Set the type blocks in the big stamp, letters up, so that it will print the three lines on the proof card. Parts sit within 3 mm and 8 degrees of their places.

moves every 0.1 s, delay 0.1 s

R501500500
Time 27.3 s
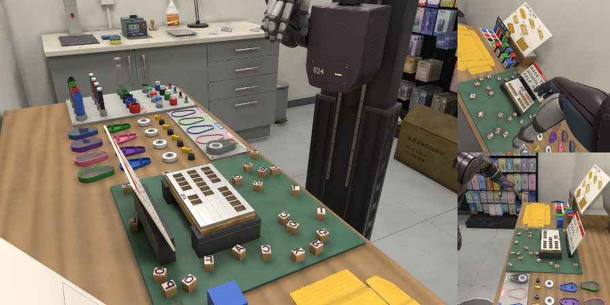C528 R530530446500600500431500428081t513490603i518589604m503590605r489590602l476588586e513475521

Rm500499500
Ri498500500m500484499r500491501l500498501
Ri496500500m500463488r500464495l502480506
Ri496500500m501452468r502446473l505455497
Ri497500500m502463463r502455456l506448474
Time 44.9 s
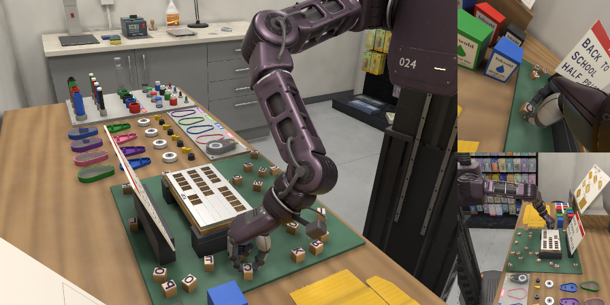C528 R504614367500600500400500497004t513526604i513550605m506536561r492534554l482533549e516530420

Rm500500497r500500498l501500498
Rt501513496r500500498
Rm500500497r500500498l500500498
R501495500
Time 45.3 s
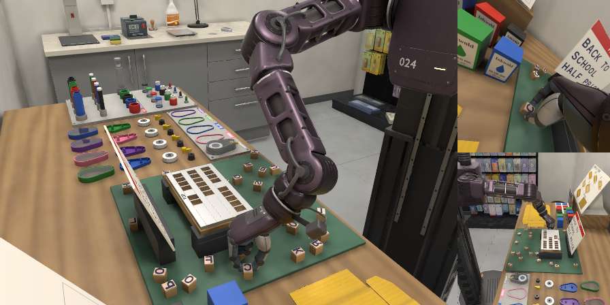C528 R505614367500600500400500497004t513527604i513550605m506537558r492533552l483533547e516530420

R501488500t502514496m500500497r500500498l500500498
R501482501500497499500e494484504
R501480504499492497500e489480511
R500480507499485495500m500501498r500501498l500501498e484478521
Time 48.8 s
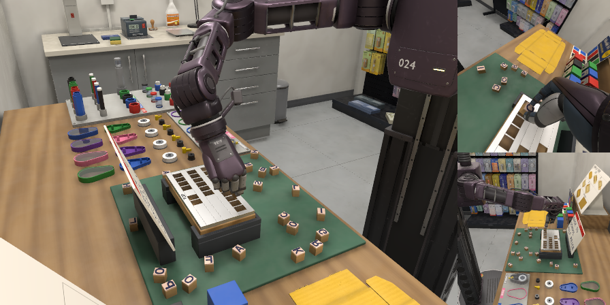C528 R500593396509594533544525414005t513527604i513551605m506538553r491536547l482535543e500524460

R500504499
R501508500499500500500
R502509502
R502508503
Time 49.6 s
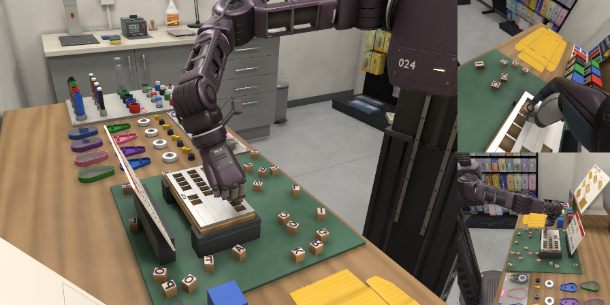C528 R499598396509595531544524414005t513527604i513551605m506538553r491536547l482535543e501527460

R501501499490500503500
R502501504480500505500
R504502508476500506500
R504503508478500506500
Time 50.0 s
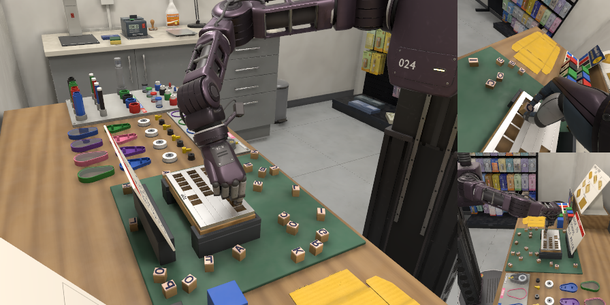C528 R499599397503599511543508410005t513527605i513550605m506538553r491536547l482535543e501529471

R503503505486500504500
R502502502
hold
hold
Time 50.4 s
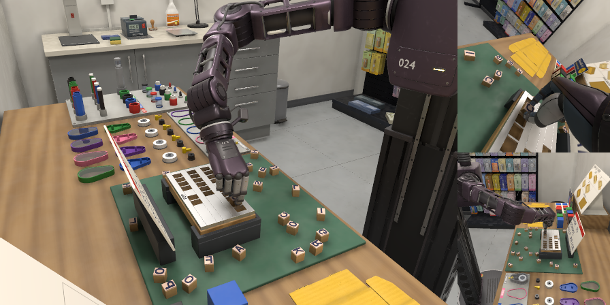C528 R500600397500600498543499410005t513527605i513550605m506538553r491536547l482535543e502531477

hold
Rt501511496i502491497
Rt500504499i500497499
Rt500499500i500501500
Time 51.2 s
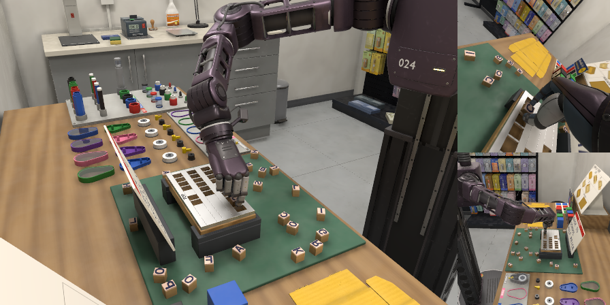C528 R500600397500600499543499410011t513523604i513555605m506538553r491536547l482535543e502531477

Ri500501500m500499506r500499503
Rm500498506r500498506l501498505
Rm500499506r500500504l500500503
Rm499500504r500500503l500500502
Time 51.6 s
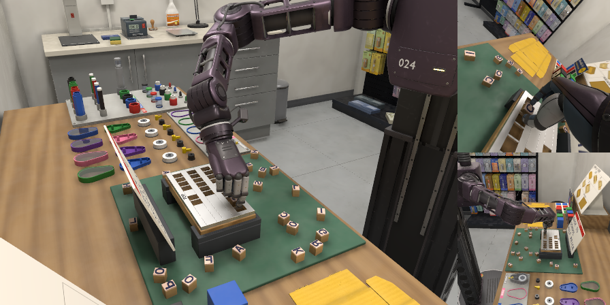C528 R500600397500600499543499410012t513522604i513556605m506536559r491534552l482533547e502531477

Rm500500502r500500502l500500501
Rm500500502l500500501
Rr500500502
R501496500m500501501r500500502l500500501
R501488500l501500501
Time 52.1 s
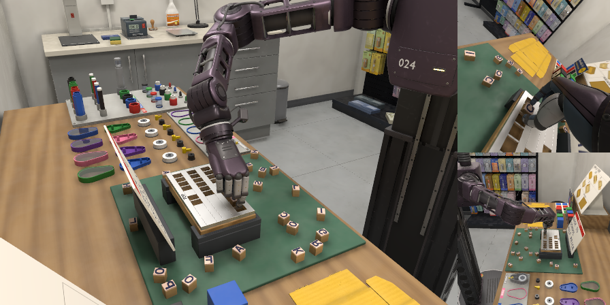C528 R500600397500600499543499410012t513522604i513556605m506536562r491534554l481534548e502531477

R499483503
R496482508l501500501
R490485517e501489515
R482488527500501500500e503492521
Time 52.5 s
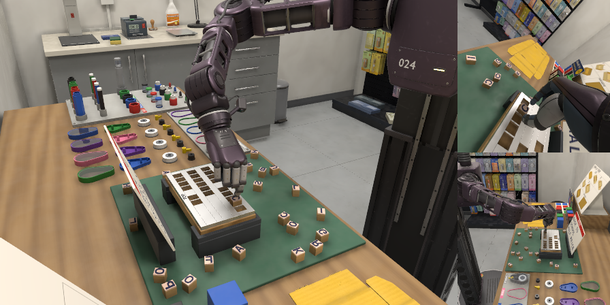C528 R498594400500600498543499410012t513522604i513556605m506537562r491534555l482533549e502528480

R475492536500502500500e506496528
R471494542501502500500l500499501e508499529
R470497544501502500500e508499526
R471499543e507499521
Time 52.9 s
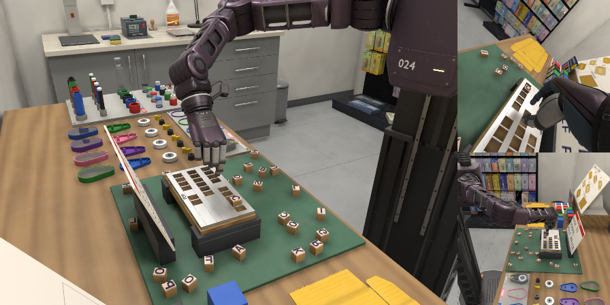C528 R488590415500600499541499409012t513522604i513556605m506537562r491534555l482533550e504526490

R473503541500502500500
R475507538
R477513535501502500500
R479518531
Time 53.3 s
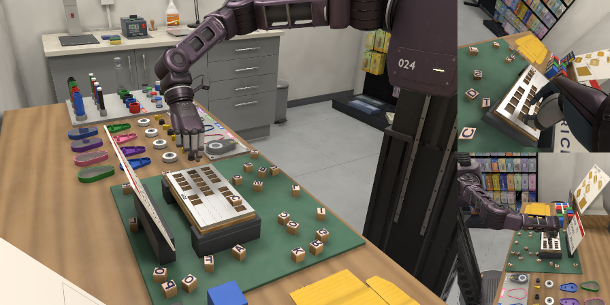C528 R477592431500600499539499408012t513522604i513556605m506537562r491534555l482532550e507527497

R481522528
R482526525501501500500
R486525521
R490520515500501501500
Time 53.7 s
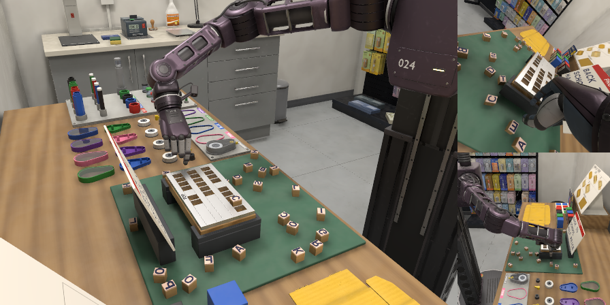C528 R468603443501600500538499407012t513522604i513556605m506537562r491534555l482532550e507532496

R495513509500501501500
R499508504
R501504500
hold
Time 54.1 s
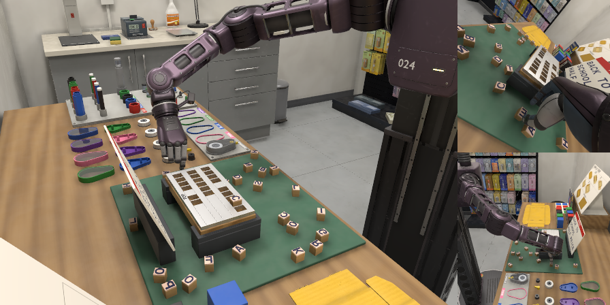C528 R467607446500600500537500407012t513522604i513556605m506537562r491534555l482532550e507534495

R501500499
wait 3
R501504500500499500500t500499500i500502500
R501509500
R501513499
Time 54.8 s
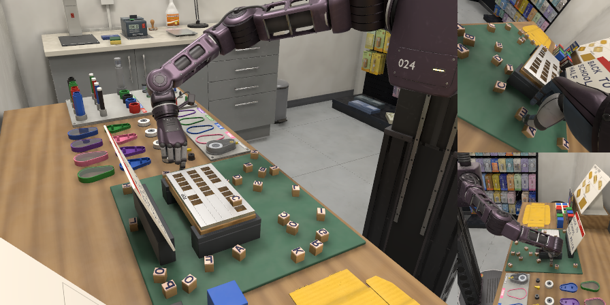C528 R467608446500600500537500407013t513522604i513557605m506537562r491534555l482532550e507535495

R501513499t500499500e498505492
R501510500
R501506500
R501503500
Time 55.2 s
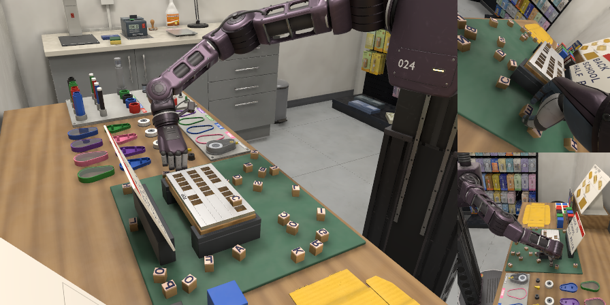C528 R467613446500600500538500407015t513521604i513558605m506537562r491534555l482532550e507537492

hold
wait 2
Rt500505500i500495500
hold
Rt500505500i500495500
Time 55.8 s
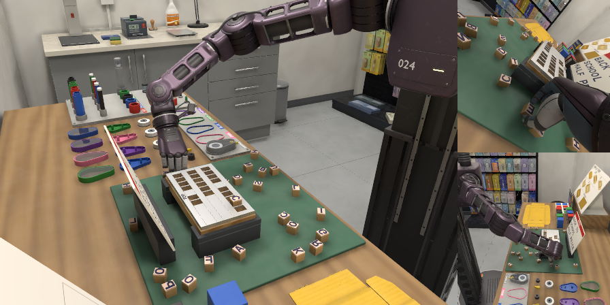C528 R467614446500600500538500407012t513522604i513556606m506537562r491534555l482532550e507538491

Rt500504500i500494500
Rt500503499i500495499
Rt500508498i501491497m500500498r500500498l500501498
Rt501514496i502487495m500500497l501500498
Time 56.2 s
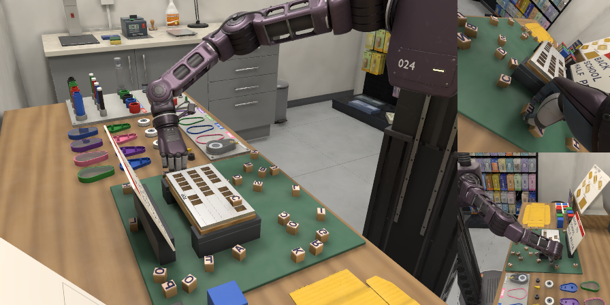C528 R467614446500600500538500407009t513524605i513553606m506537562r491534555l482532550e507538492

Rt501514496r500500497
Rt501515495i502487496m500500497l501501498
Rm500500497r500500498l501500498
Rr500500498
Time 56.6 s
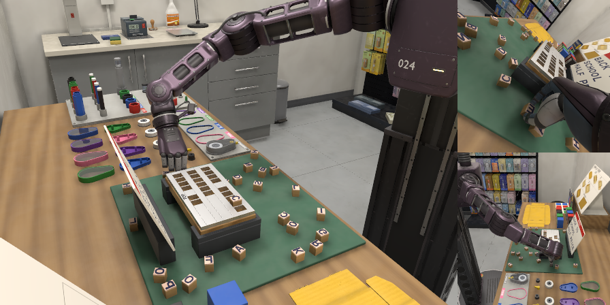C528 R467614446500600500538500407007t513525604i513552605m506537559r491534553l482533547e507538492

Rm500500497r500500498l500500498
R501495500
R501487500m500500498r500500498l500500498
R499478496503502499500t502513496m500500498r500500498l500500498
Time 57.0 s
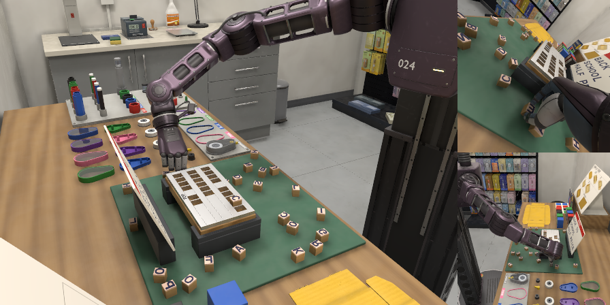C528 R467613446500600500538500407007t512526604i513553606m506537556r492534551l482533545e507536492

R497473490506507497500
R493471483510513494500
R490470477513518490500t501513496m500501498r500501499l500501499
R489473474514520489500
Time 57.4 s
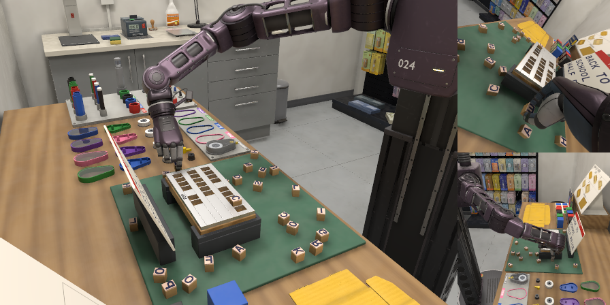C528 R465603442506599509526507404007t513526604i513553606m506537554r492534549l482533544e504531489

R491477475512521489500
R497482477510520491500
R503485480508519494500r500501499l500501500e496487488
R510489480506519496500
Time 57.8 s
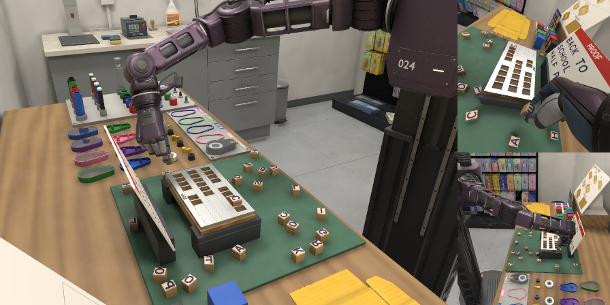C528 R462594432525595520501520402008t513526604i513553606m506538552r492535548l482534543e502527480

R516491480505519498500
R525494479504520500500
R534496475505523502500
R542497472505526504500
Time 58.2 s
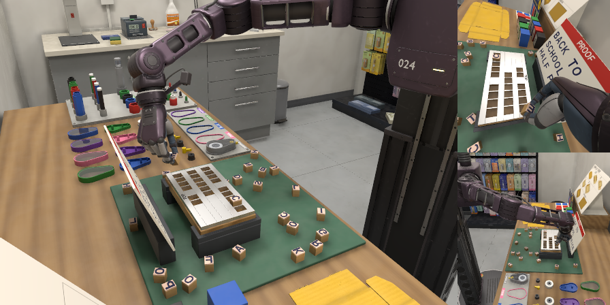C528 R469591424532593519476527407008t513526604i513553606m506538552r492536547l482535543e502521484

R546496468506529504500
R546497467506528506500
R540499467507524508500
R534500467508521512500
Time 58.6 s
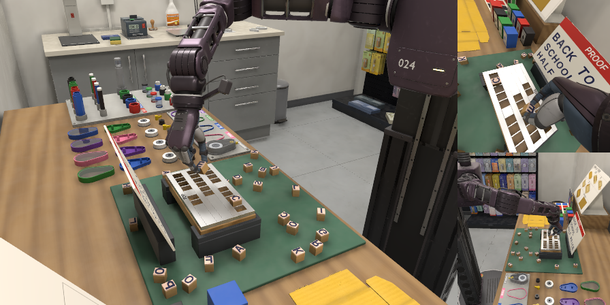C528 R486590412531594515442532425008t513526604i513553606m506538552r492536547l482535543e501513480

R530501467510519515500
R527501467512517517500
R524502468513515516500
R520502473511513513500e508497441
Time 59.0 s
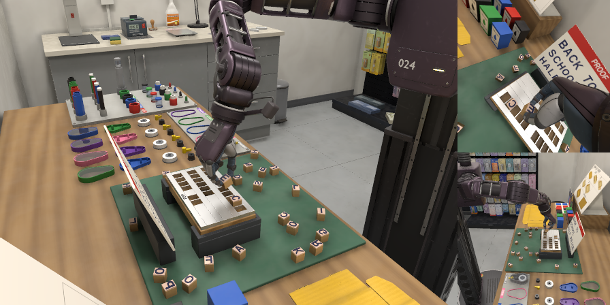C528 R496591400519596522422528444008t513526604i513553606m506538552r492536547l482535543e500511464

R515502481508510509500e509498455
R509502489506506506500
R505503495503503503500
R503503498
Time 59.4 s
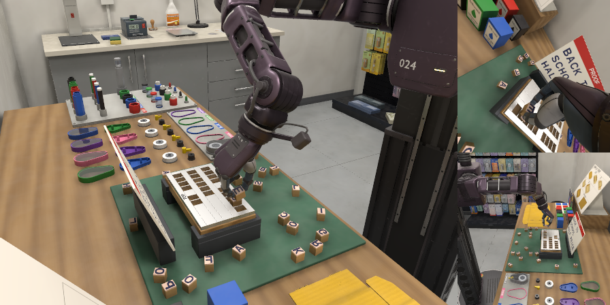C528 R501592392509594533412523459008t513526604i513553606m506538552r492536547l482535543e503511444

hold
hold
hold
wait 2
R502500499503499504500
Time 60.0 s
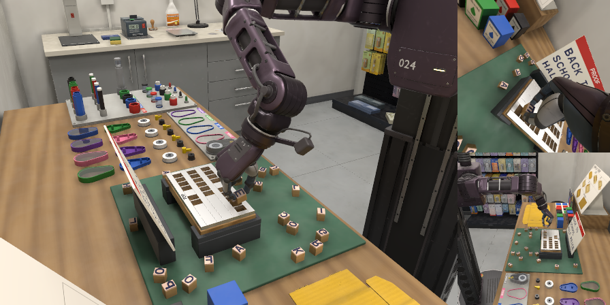C528 R502593392509594533411522459008t513526604i513553606m506538552r492536547l482535543e503511444

R502501499506498507500e507494482
R502505500505498506500
R502508501e505497488
R502510502
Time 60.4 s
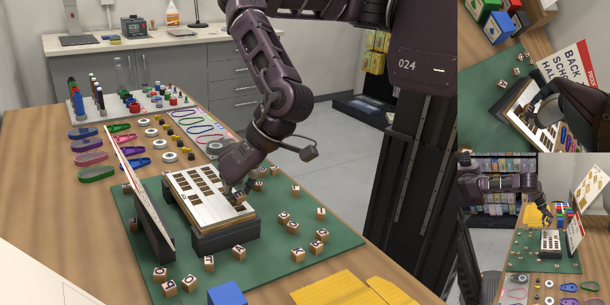C528 R502594392502592538411519459008t513526604i513553606m506538552r492536547l482535543e506510438

R502507503
R502506502
R501504500
R500502497
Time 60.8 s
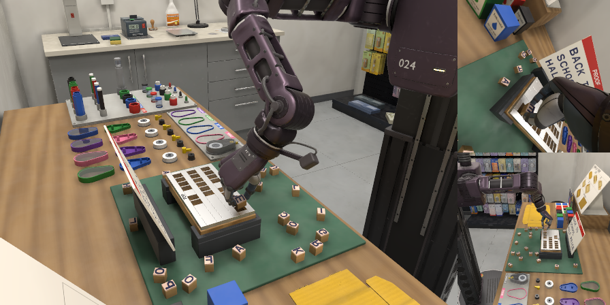C528 R502597393502593538411519459008t513526604i513553606m506538552r492536547l482535543e506511438

R500501495499500501500i503485495r500501499
R501501499490500503500
R502502504481500505500e490508526
R503503508476500506500e488514534
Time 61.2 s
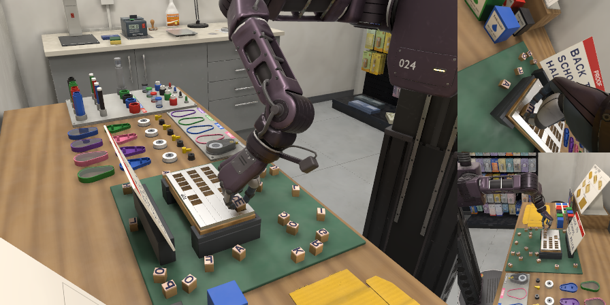C528 R502598391499595530410513457008t512525604i514552606m506538552r492536547l482535543e504512442

R503503508478500506500e490516532
R503503505486500504500e494509520
R502503502494500501500
hold
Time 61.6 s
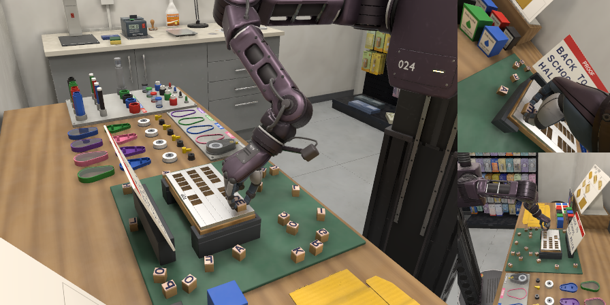C528 R502600393493600506410496456008t513525604i514552606m506538552r492536547l482535543e502516450

hold
hold
Rt501507499i500493498
Rt499500500i500499500
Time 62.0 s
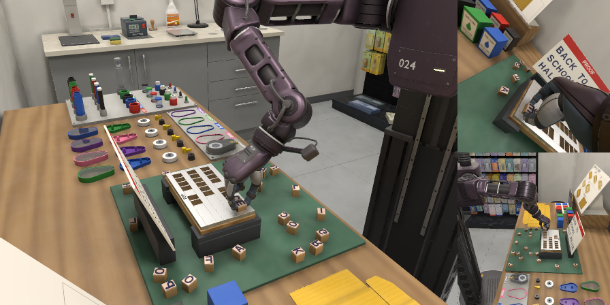C528 R502600393493600505410496456008t513525604i514552606m506538552r492536547l482535543e502517450

Rt500498500i500502500
Rt500496500i500504500
Rt500496500i500504500
hold
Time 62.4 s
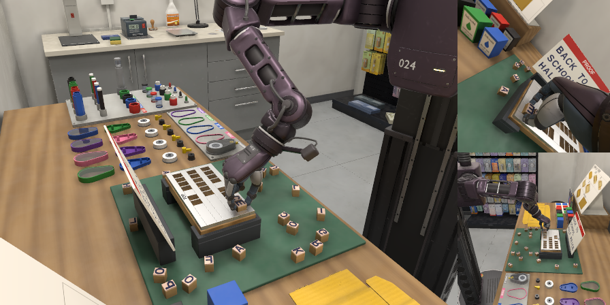C528 R502600393493600505410496456012t512522604i514555606m506538552r492536547l482535543e502517450

Ri500503500m500500501r500500501l500500501
hold
hold
Rt501499500
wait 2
R502492500
R502486499t500501500m500499501r500499501
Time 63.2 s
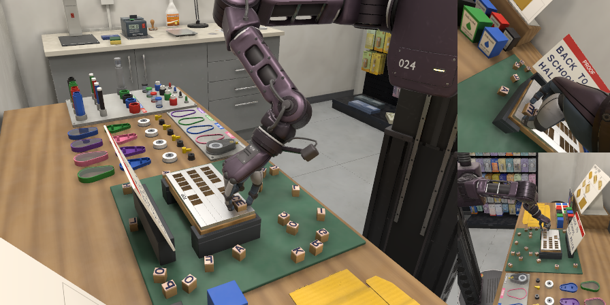C528 R502600393493600506410497456017t513519604i514559606m506538553r492536548l481535544e501516450

R506484497499500500500m500499504l501498502
R511488493498499499500i499500500m500500505r500498503l501498504
R520497488496499497500m499500505l501498504
R528506482494498495500m499500505r500498503l500500503e503510486
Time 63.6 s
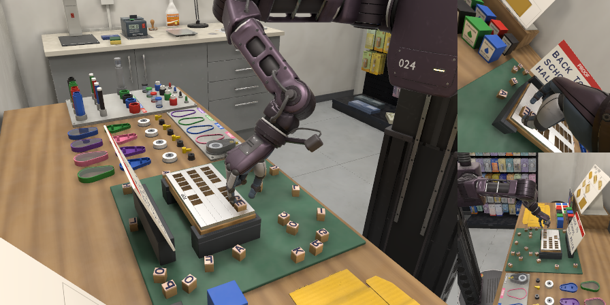C528 R505595392494600503410496456016t513520604i513559606m506537557r492535550l482533546e502515450

R536515478492498494500m500500502r500499505l500500502e504517480
R540519475491498493500m500500502
R539520476491498493500l500500501
R533517479492499494500l500500501
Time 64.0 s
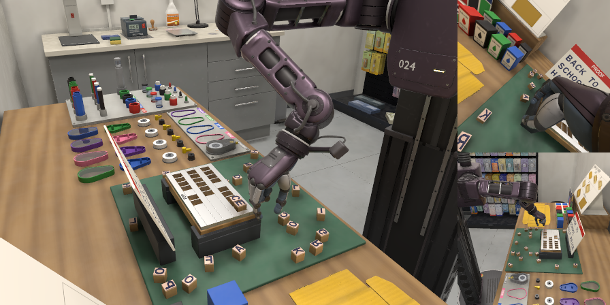C528 R517600384502600494411499454015t513520604i513559606m505537560r492533554l482533549e503520443

R525515485494499496500m500500501e507517486
R517512491496499498500
R509508495
R504506498
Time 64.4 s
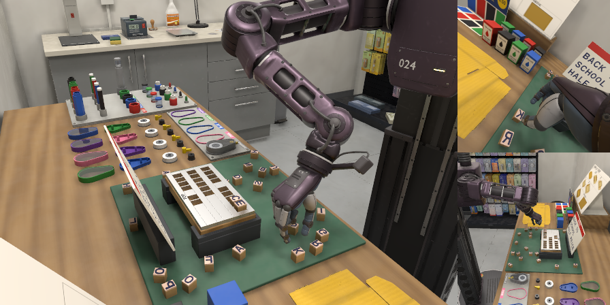C528 R528606377508599485412500453015t513520604i513559606m505537562r492533555l482533550e506529437

hold
R501501500
hold
hold
hold
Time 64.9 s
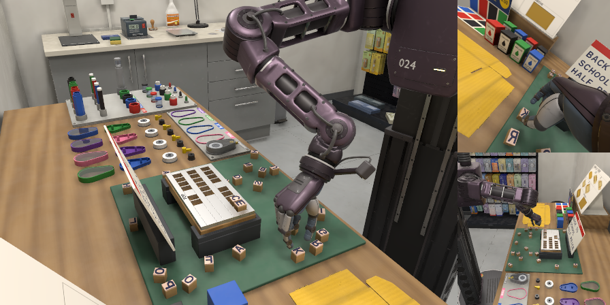C528 R528608376508599485412500452015t513520604i513559606m505537562r492533555l482533550e506530437

R501504500500501500500
R501509500
R501513499
R502514500
R501511500
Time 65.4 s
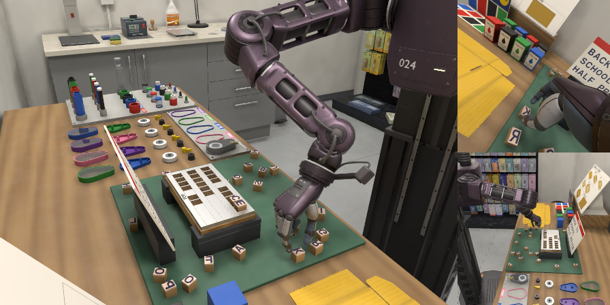C528 R528611376508599485412500453015t513520604i513559606m505537562r492533555l482533550e507533437

R501507500
R501503499
hold
hold
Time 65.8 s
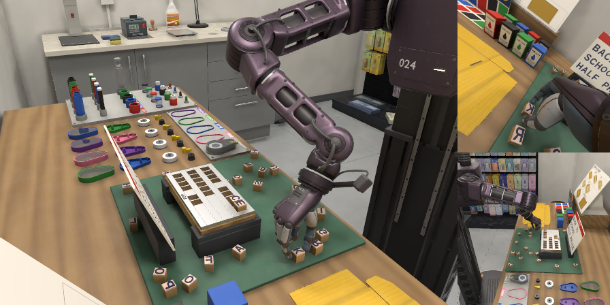C528 R528614376508599485412500453015t513520604i513559606m505537562r492533555l482533550e508535437

hold
Rt500505500i500493500
hold
Ri500493500
Ri501494499
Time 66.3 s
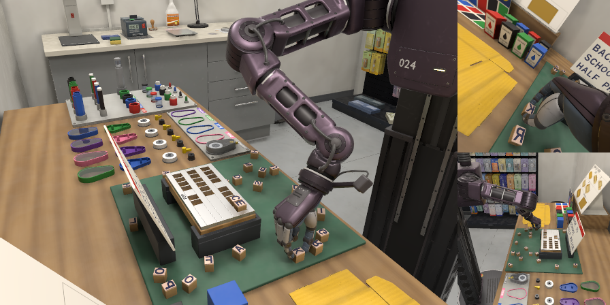C528 R528614376508599485412500453010t513524605i513554606m505537562r492533555l482533550e508535437

Rt500504499i501493498
Rt501510497i502489496m500499498r500500498l500500498
Rt501515495i502486495m500500497l501500498
Ri502488496r500500497
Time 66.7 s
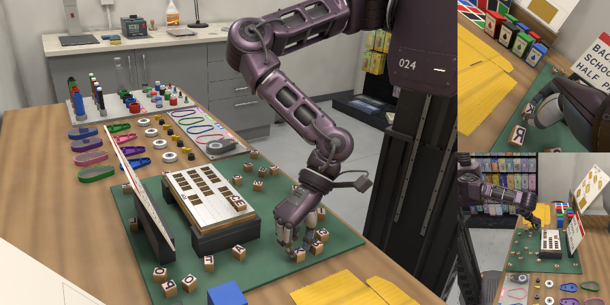C528 R528614376508599485412500453008t513524604i513551605m505537560r492533554l482533548e508535437

Ri502487496m500500497l501501498
Rm500500497r500500498l500500498
Ri502486495r500500498
Rm500500497r500500498l500500498
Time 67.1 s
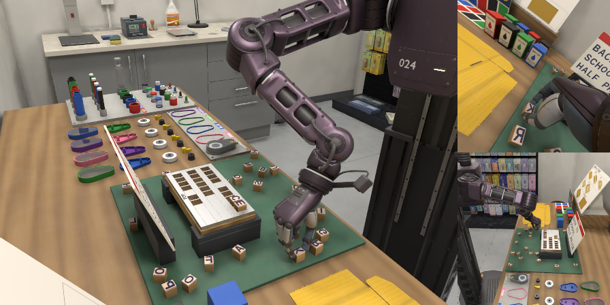C528 R528614376508599485412500453007t513525604i513552606m505537557r492533552l482533546e508535437

R501495500
R501488500499501500500m500500498r500500498l500501498
R498480502500501500500m500500498r500500498e495483503
R493475505502501499500
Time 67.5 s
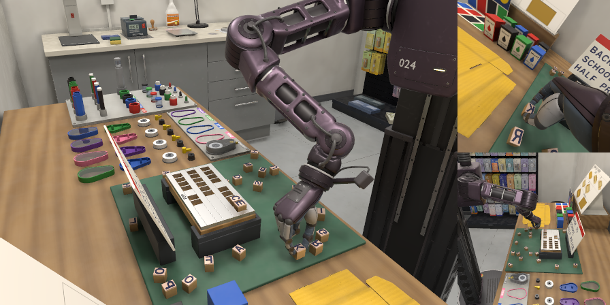C528 R528610376508598485411500454007t513525604i513552606m505537554r492533549l482534544e507532437

R484471510504500499500
R475469515505501499500m500501499r499501499l500501499
R469470519507501499500e489466527
R466474520507501498500
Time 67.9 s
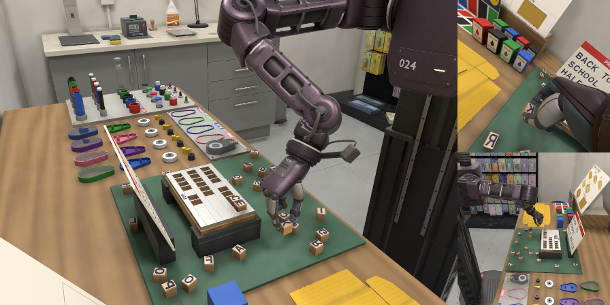C528 R518598382509599491411504455008t513525604i513552606m506538553r492534548l482535543e503520446

R465480521507501498500
R463485522507501498500r500501499
R461491524508501499500e496492531
R457495525508501499500e497498531
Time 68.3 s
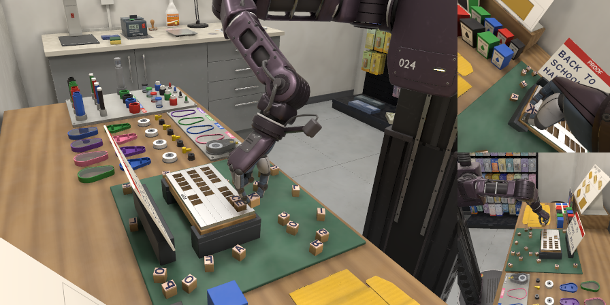C528 R503592392512599501410511457008t513525604i513552606m506538553r491535547l482535543e500513458

R455498527508500498500e498503531
R454499528508500498500e499503528
R456500527508500499500e500500522
R460500523507500499500e500499512
